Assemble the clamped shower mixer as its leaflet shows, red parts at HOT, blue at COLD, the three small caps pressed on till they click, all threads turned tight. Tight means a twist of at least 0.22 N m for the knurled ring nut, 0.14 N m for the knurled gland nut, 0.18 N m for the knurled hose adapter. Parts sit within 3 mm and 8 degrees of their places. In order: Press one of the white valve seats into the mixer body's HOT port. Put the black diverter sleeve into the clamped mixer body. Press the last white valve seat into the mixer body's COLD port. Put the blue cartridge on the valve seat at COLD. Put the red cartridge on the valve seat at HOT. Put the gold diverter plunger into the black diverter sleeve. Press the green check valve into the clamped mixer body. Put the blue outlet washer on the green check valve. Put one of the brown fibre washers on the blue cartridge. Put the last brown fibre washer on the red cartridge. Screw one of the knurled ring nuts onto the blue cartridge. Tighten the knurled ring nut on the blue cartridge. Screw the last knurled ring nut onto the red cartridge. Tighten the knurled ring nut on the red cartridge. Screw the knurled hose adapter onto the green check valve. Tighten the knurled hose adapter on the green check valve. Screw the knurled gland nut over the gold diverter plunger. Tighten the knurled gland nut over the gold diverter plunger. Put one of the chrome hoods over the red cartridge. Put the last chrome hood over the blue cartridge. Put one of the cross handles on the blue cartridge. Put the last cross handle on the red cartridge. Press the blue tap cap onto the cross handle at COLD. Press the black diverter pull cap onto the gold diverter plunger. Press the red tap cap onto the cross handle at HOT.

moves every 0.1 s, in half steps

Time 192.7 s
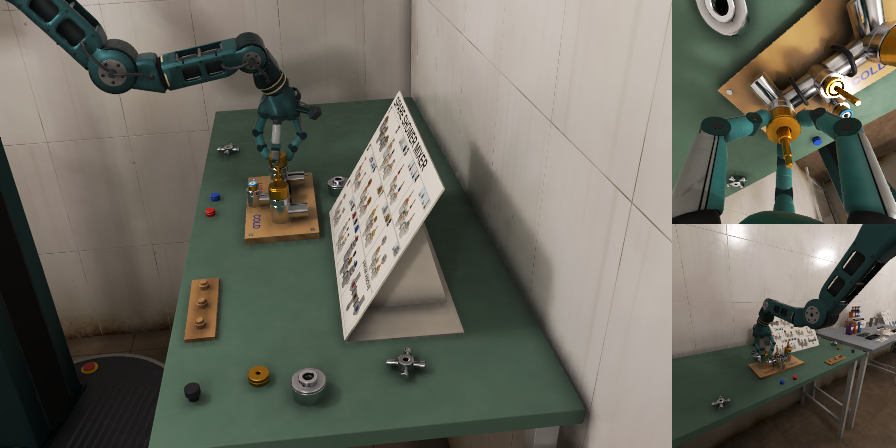C530 R463652586488599494414486451034t500473652i522513652m478513652e389593569

Rt500514494i483490491m517489491
R500498500499498498500t500505499i494496498m506496498
R500498500500496500500t500499500i501500500m499500500
R500498500500494500500t500499500
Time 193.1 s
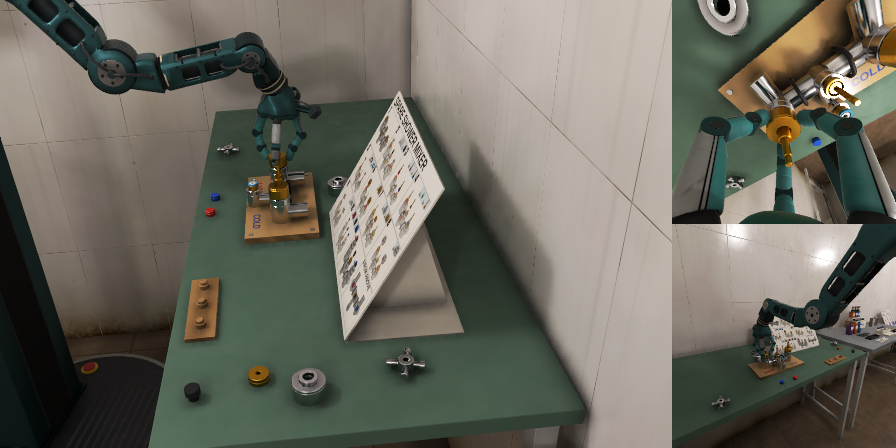C530 R463652586488599494415487450037t500472653i523513652m477513652e389593569

R500500500498484501500t500499500i501501500m499501500
R498500501498446501500t500498500i501501500m499501500
R498500501500406500500t500496500i504502500m495503500
R498500501502386499500t500495500i505503500
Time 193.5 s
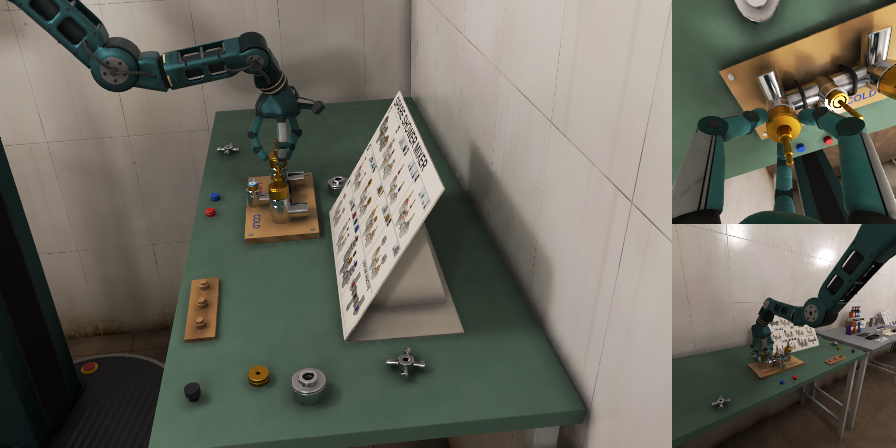C530 R462652586491599488440485421042t500469653i525514652m475514652e392591568

R500498500502382499500t500497500i504502500
R500498500500382500500t500499500
R500500500500382500500t500501500
R500500500500382500500
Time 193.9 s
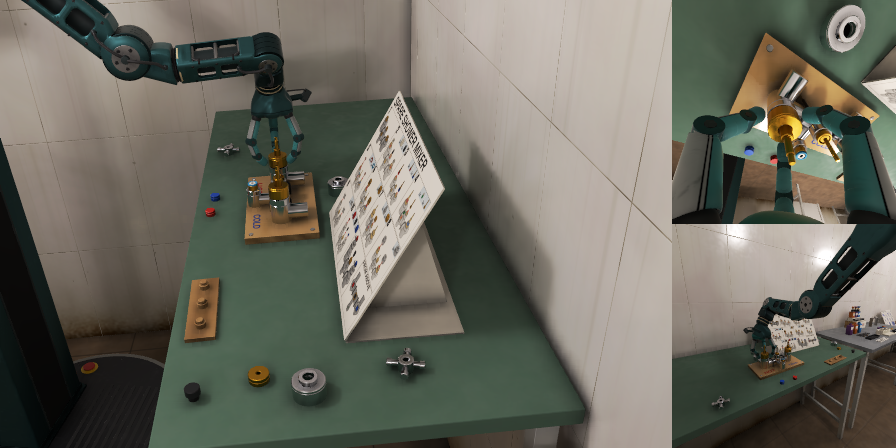C530 R462652586504599486523486404050t500466653i529517652m472516652e399585568

R499500498501384502500
R499498498501384502500
R499498498500382500500
R500498500500382500500
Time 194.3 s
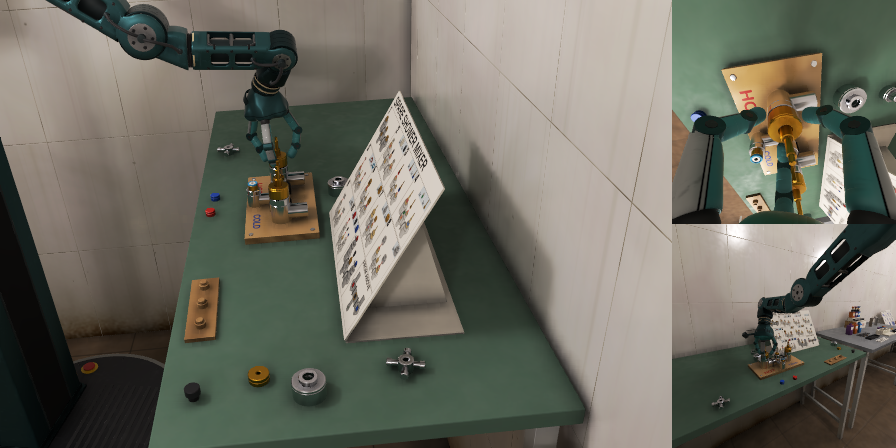C530 R462652586513599494589486456049t500467653i529517652m472516652e407576571

R500498500500382500500
R500498500500384500500
R500500500498382501500
R502500499497382500500
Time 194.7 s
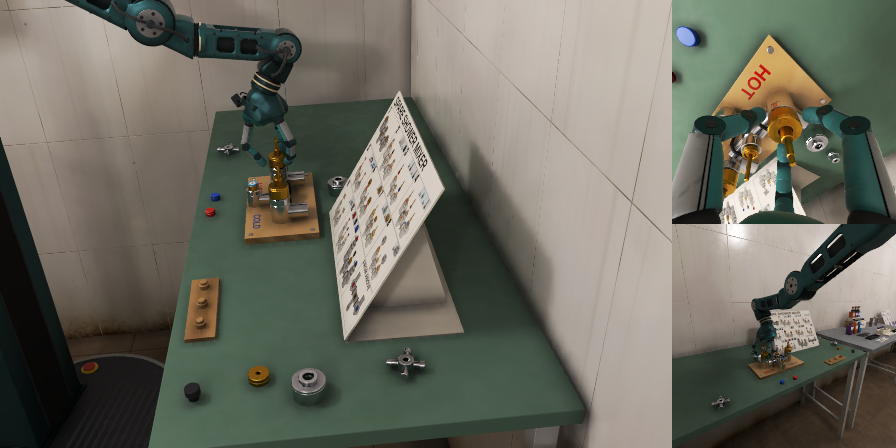C530 R462652586513599506591486540049t500467653i529517652m472516652e410572576

R500500500499382498500
R500500500500382500500
R500500500500384500500
R501500502499384498500
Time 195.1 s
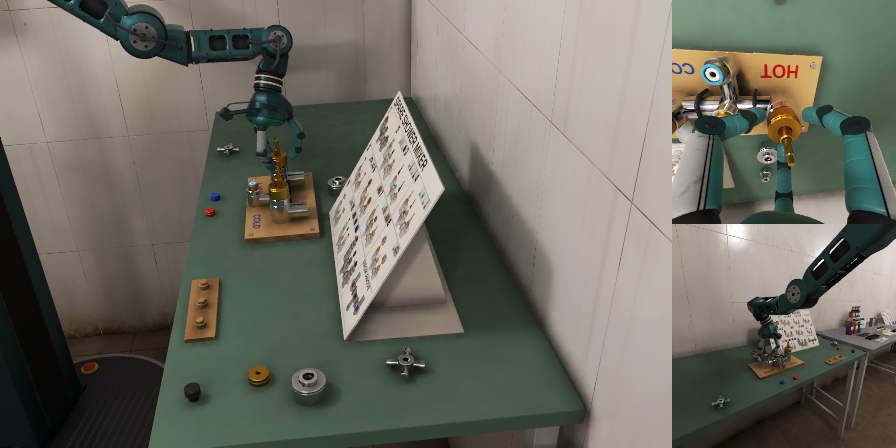C530 R462651586503599514527486595049t500467653i529517652m472516652e403580577

R501502502499382498500
R503502500499382498500
R500500500500382500500
R500500500502382499500
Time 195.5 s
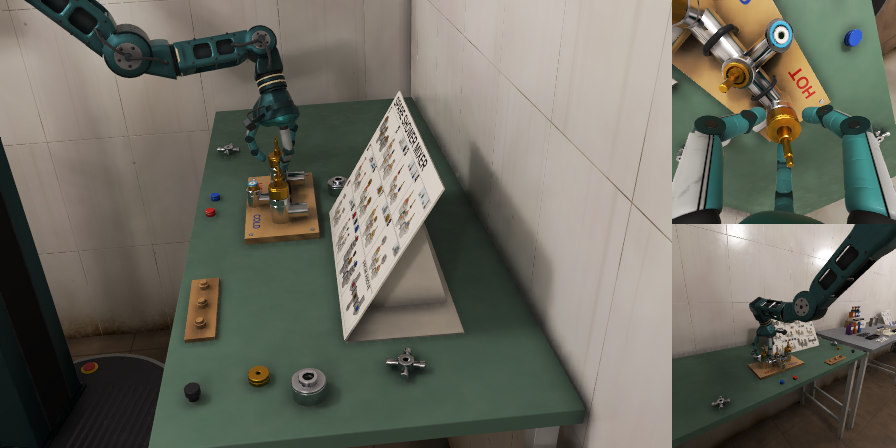C530 R462652586491599511444486582049t500467653i529517652m472516652e394588576

R500500500502384499500
R500500500502384499500
R501500502500390497500
R501500502500432497500
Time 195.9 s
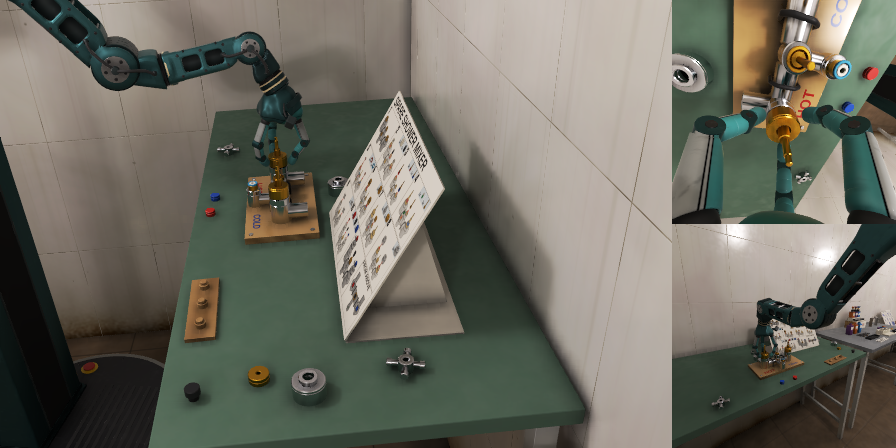C530 R462652586486599502402486511049t500467653i529517652m472516652e389592572

R502500499499476498500
R499502498500496500500
hold
hold
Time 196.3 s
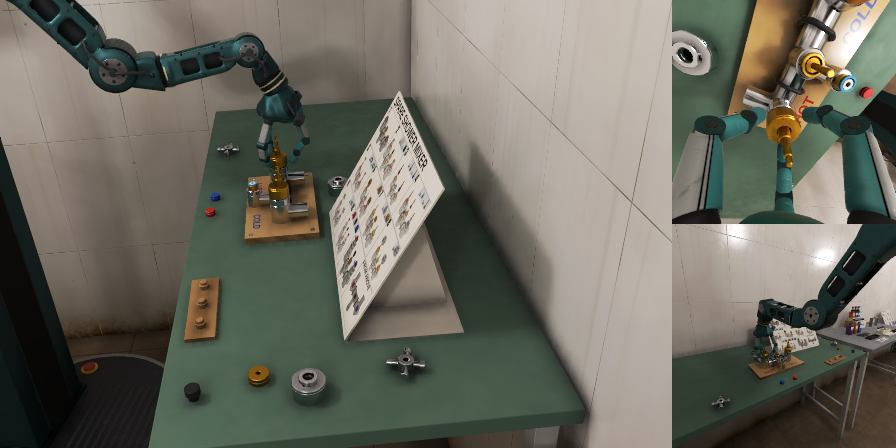C530 R463652586487599500401487500049t500467653i529517652m472516652e389593571

Rt500503500i498499500m502499500
Rt500505500i496498500m504498500
Rt500505500
Rt500505500i496498500m504498500
Rt500501500i496498500m504498500
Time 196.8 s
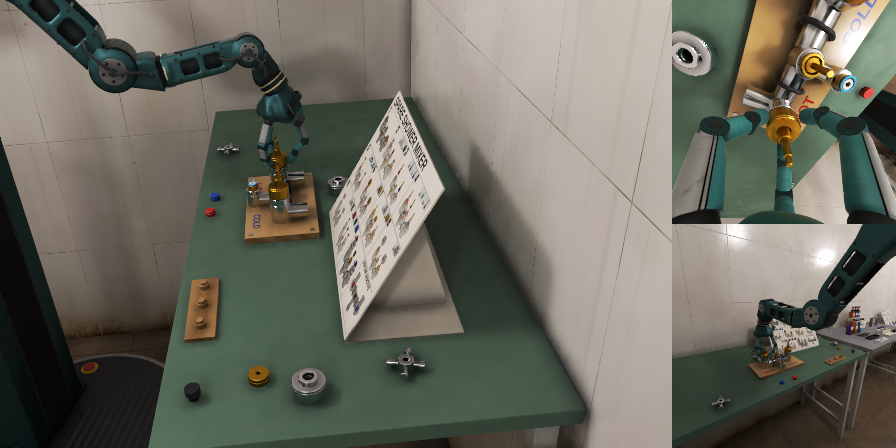C530 R463652586487599500401487500041t500471653i525515652m475514652e389593571

Ri496498500m504498500
Ri496498500m500500501
Rt500507498i495497498m506497498
R500500500t500516494i484491492m517490492
Rt500520492i480488489m522487488
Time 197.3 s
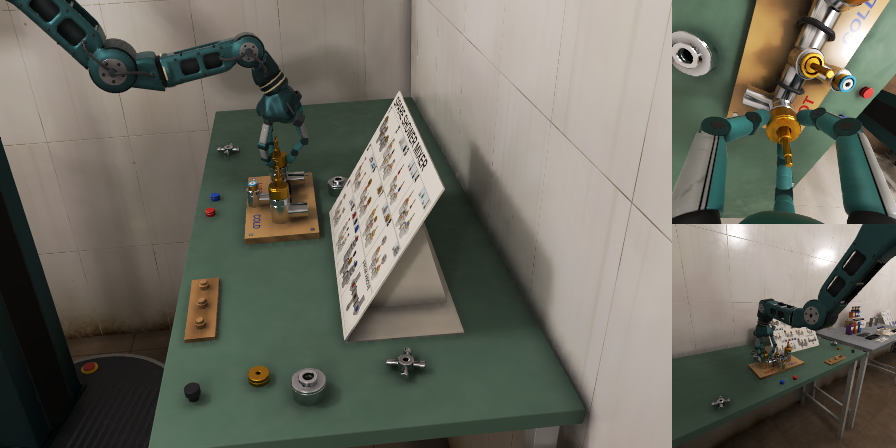C530 R463652586486599500401486501036t500473653i522513652m477513653e389593571

R500498500500508500500m521488489
R499498498500546500500
R497498500501586502500
R497498500501606502500t500519492i480488489m522487488
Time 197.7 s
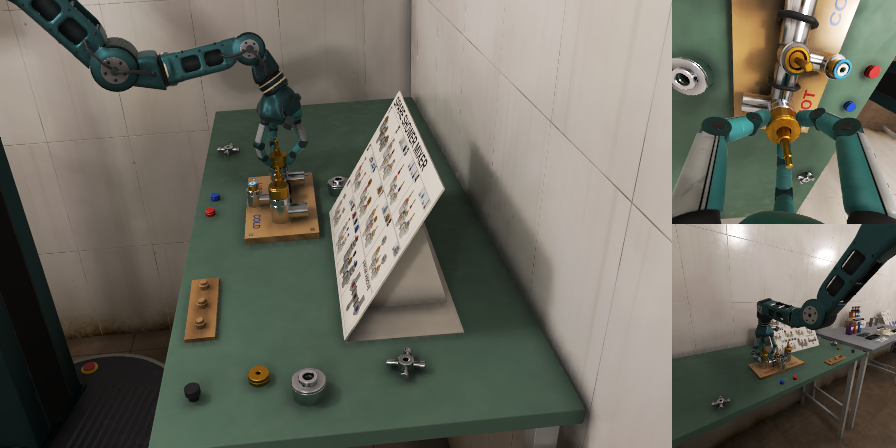C530 R463652586487599505406486532035t500473652i521512652m478513652e389592572

R497498500498610501500t500521490i478487487m524485486
R497498500498612501500t500523489i475485485m527484483
R497498500498612501500t500524488i474485484m528483482
R497498500498610501500t500524489m528483482
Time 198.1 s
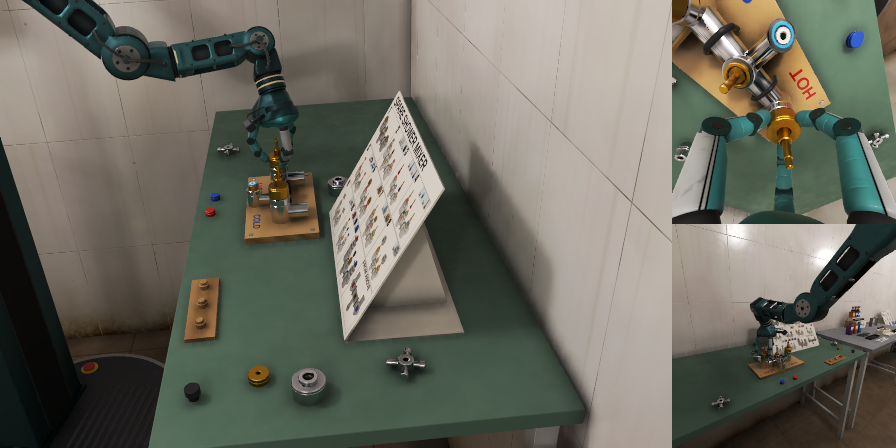C530 R462652586495599513461486591034t500474652i521512651m478513652e395587576

R497498500501610502500m528483482
R497498500501610502500
R497498500501610502500
R497498500500610500500
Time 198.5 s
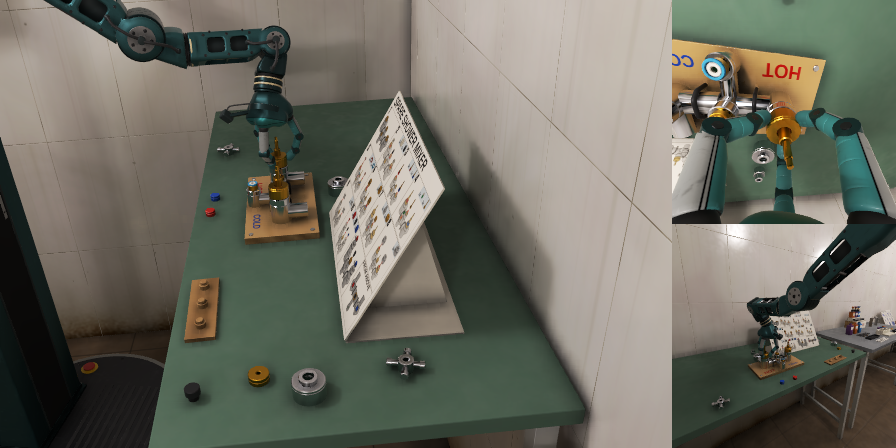C530 R462652586506599513540486591034t500474652i521512651m478513652e403579577

R497498500500610500500
R497498500501610502500
R497498500501610502500
R497498500501612502500
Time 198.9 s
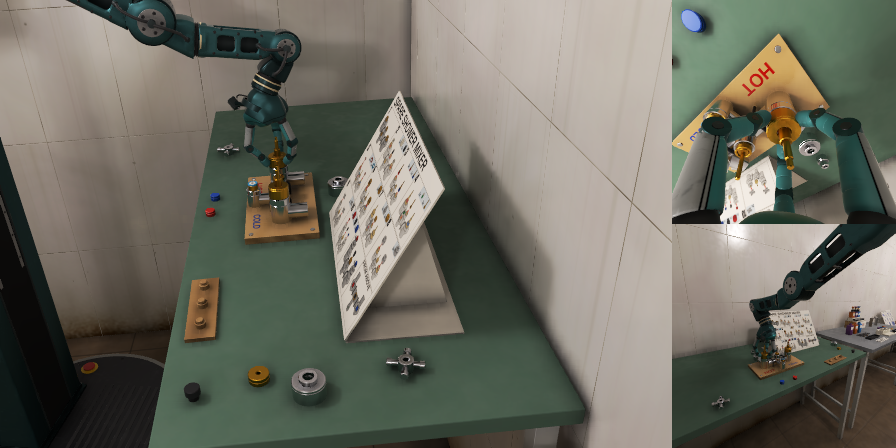C530 R462652586513599504593486533034t500474652i521512651m478513652e410571576

R497498500502612499500
R497498500502612499500
R499498498502610499500m529482482
R503498498502592499500t500519491i472484484m529482482
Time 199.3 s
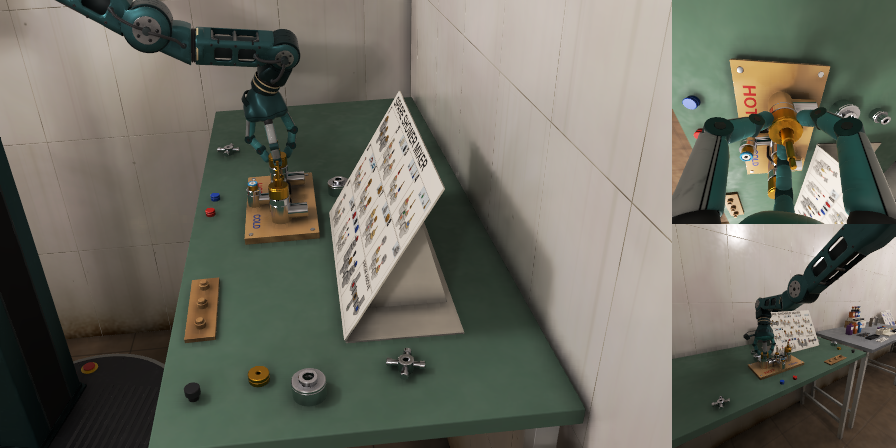C530 R462652586512599493589486457034t500478651i523513652m477514652e408575572

R503498498502568499500m531481480
R505498497502544499500
R502498496500530497500t500517492i470484483m530483482
R502498496500522497500i470484483
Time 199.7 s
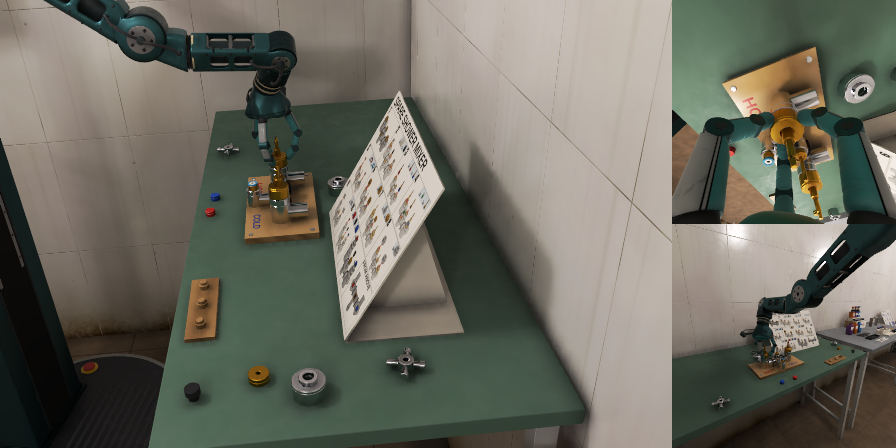C530 R462652587508599490570487429034t500478651i523514652m476514652e405578570

R502500496500518497500i470485483m531482481
Ri470485482m531483480
Ri469485483m531483481
Ri469485483m531483481
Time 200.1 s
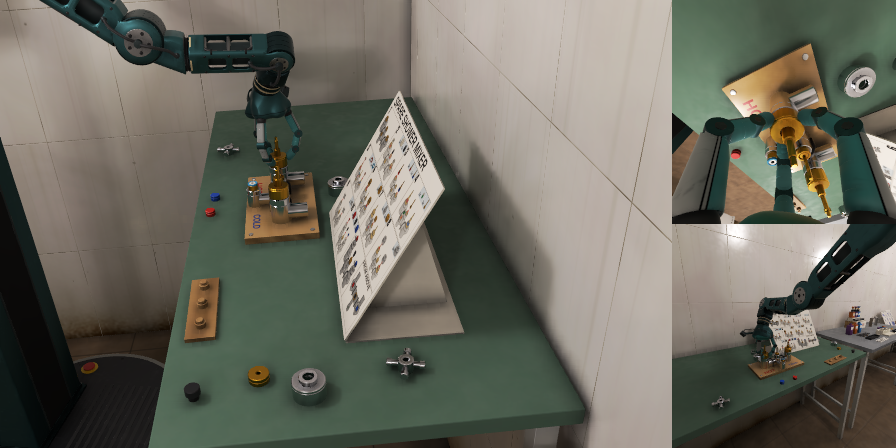C530 R462652587508599490565487425034t500478651i524514652m477513652e405579570

Ri469485482m531484481
Rt500513494i476489488m525487487
Rt500504498i491496497m509495497
R502500496499500498500t500499500i501500500m499500500
R502500496t500499500
R502500496499498498500t500499500i501501500m498501500
R503500498499494498500t500499500i501501500m498501500
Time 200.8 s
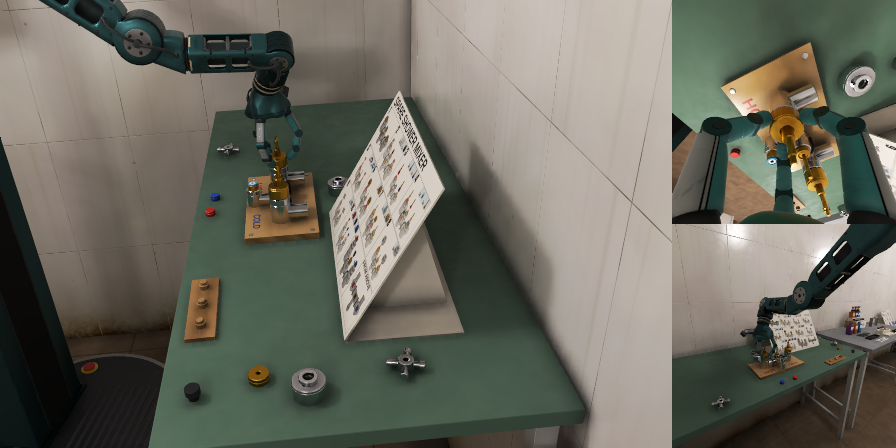C530 R462652586508599490566487426039t500475652i526515653m476514652e405579570

R502500499499484498500t500495500i504502500m495503500
R502500499500450500500t500493500m496502500
R500500497500412500500t500492501i502501500
R499500498500392500500t500496501
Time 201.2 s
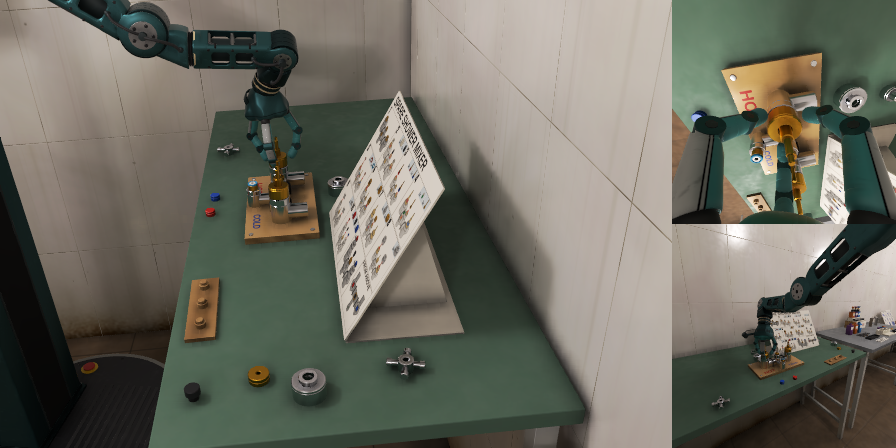C530 R462652586512599493588486454049t500468652i529517653m472516653e408575571

R498500501500388500500
R500498500500390500500
R500498500500390500500
R499500498500390500500
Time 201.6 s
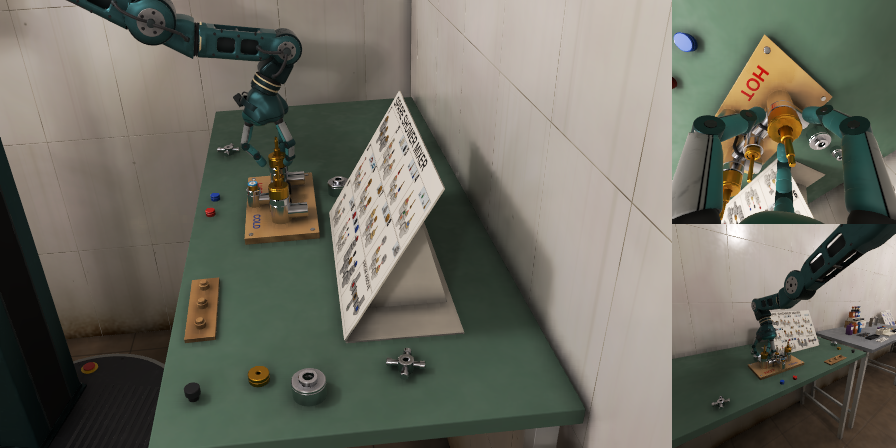C530 R462652586513599505593486534050t500466653i529517653m471517653e410572575

R499500498500388500500
R500500500500388500500
R501500502499390498500
R501502502499390498500
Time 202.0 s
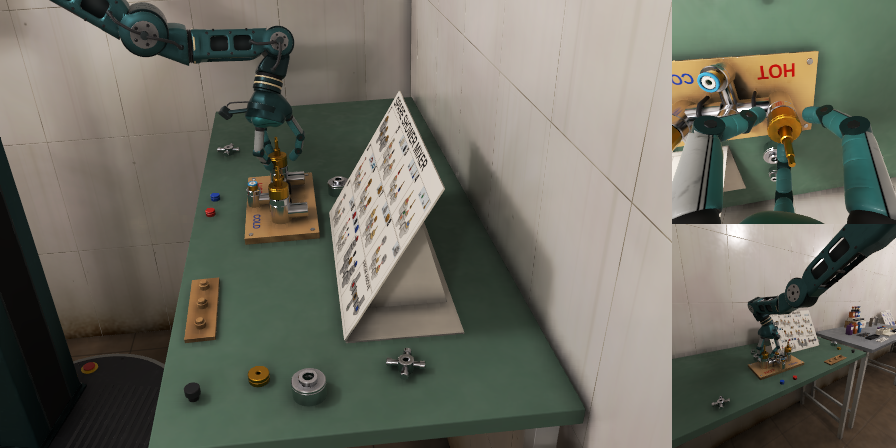C530 R462652586506599513547485587050t500466653i529517653m471517653e404579577

R500502500499390498500
R502500499499390498500
R500500500499388498500
R500500500500388500500
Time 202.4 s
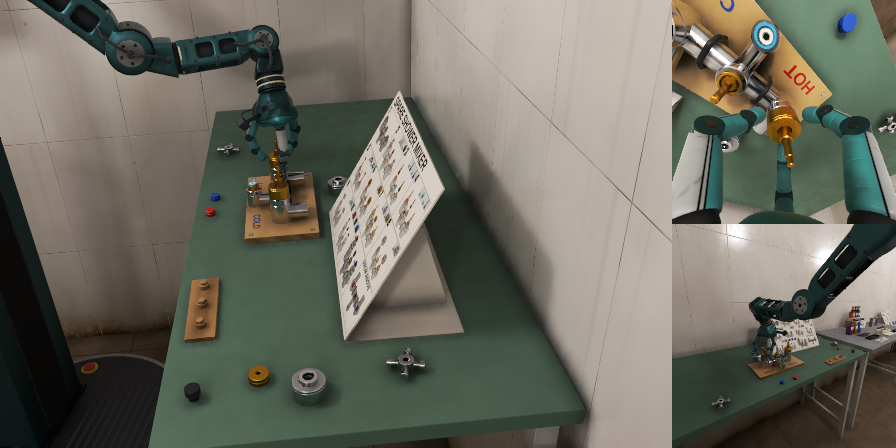C530 R463652586495599513467486593050t500466653i529517653m471517653e395587576

R500500500500398500500
R500500500499436498500
hold
R500500500
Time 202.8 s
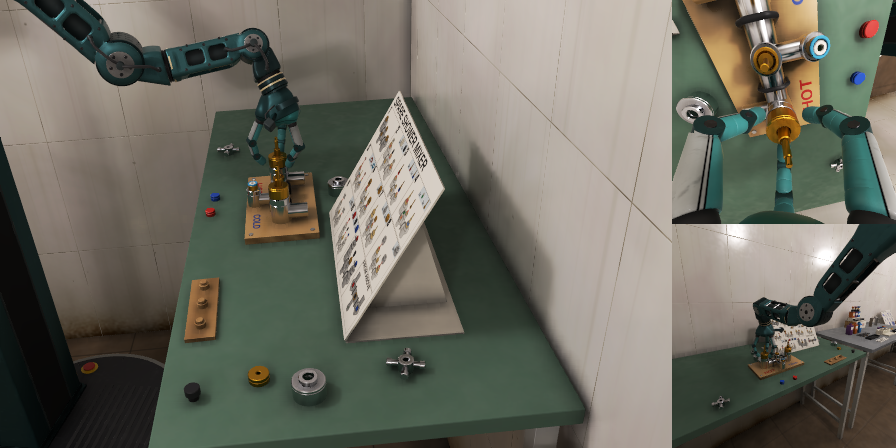C530 R462652586489599508420487559050t500466653i529517653m471517653e391591574

hold
R500498500
R500482500
R498462501500498500500
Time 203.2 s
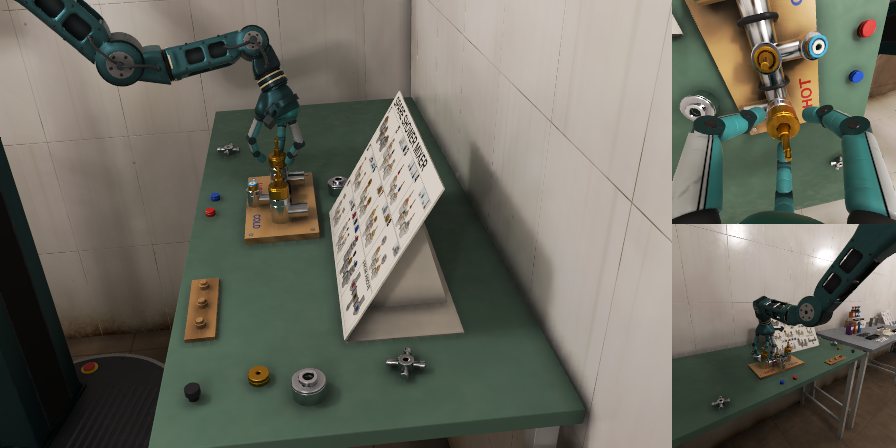C530 R463649586489599508420487559050t500466653i529517653m471517653e391591574

R493436507500496500500
R486420515500492500500
R476428529499484498500
R464448543498478497500
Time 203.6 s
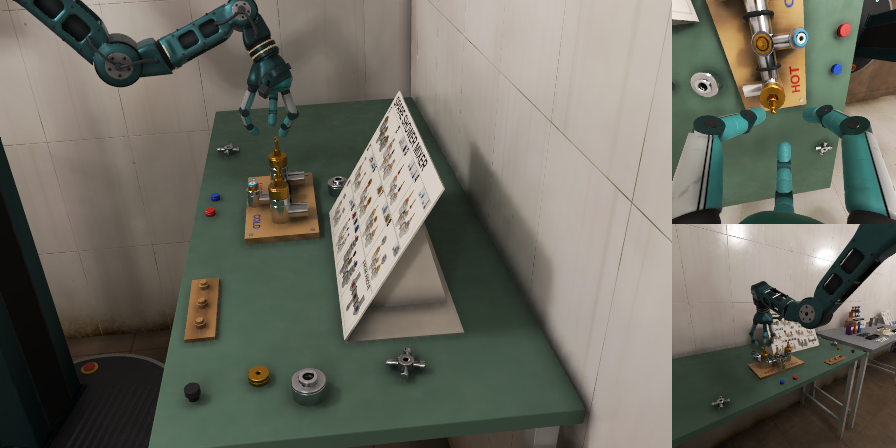C530 R459634590490599507415488552050t500466653i529517653m471517653e390591575

R450476560497468495500
R438500576495460493500
R431514583497454492500
R431516583500454493500
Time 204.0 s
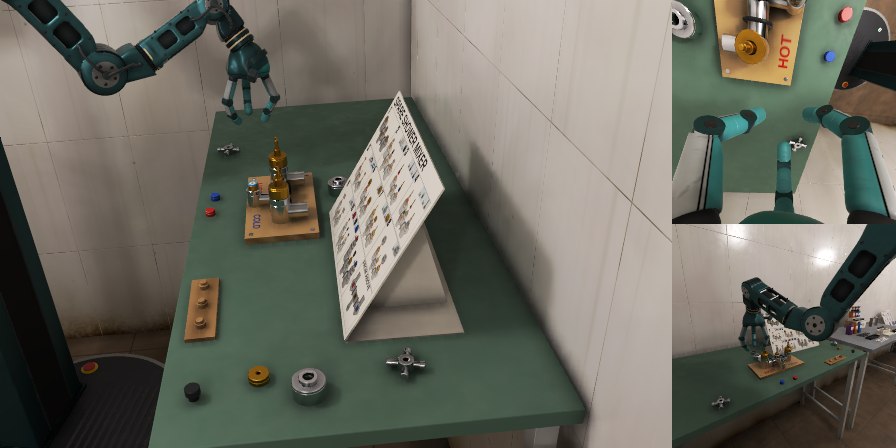C530 R447634604494600502404494528050t500466653i529517653m471517653e379597580

R435518578500456493500
R441516572500458493500
R454512557501466494500
R469508539500478497500
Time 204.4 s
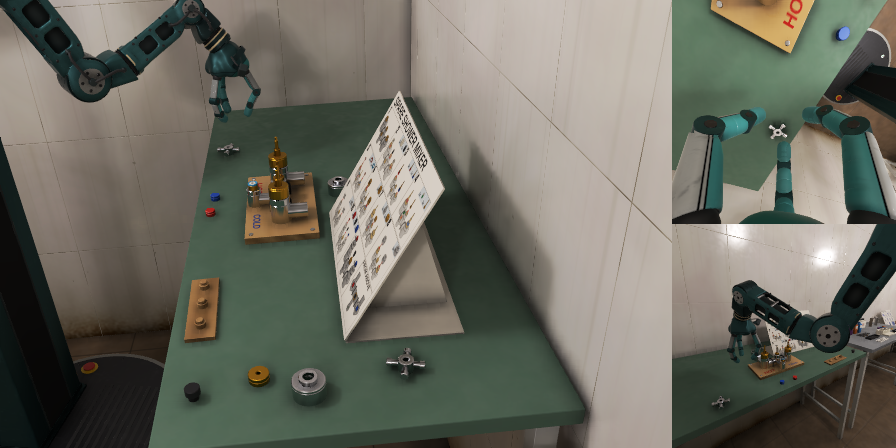C530 R434637620500600500400500496050t500466653i529517653m471517653e368601581

R484504519502488499500
R495502506
hold
hold
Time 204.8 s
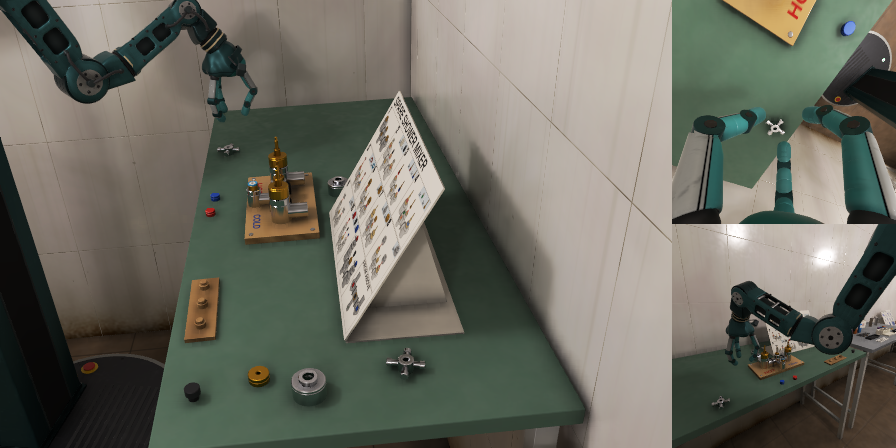C530 R433637622500600501400500493050t500466653i529517653m471517653e367601581

hold
hold
B507500495
B519500487
B533499476
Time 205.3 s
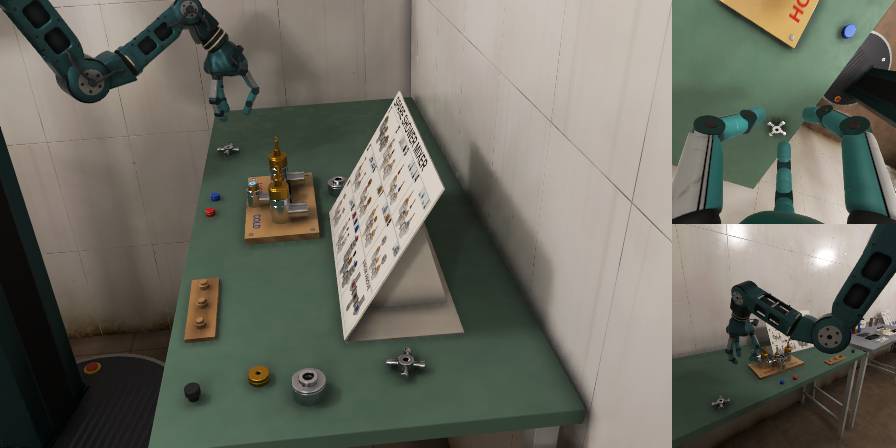C530 R435637621501600501400501494050t500466653i529517653m471517653e371601580

R512504496 B545498465
B554498459
B560497457
B562497455
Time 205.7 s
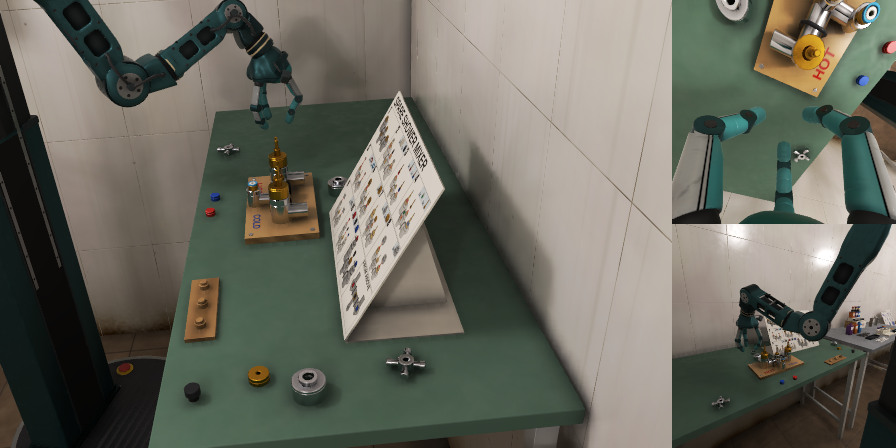C530 R464637604500600501400500504050t500466653i529517653m471517653e394601571

B562497457
B557497461
B549497466
B538498474
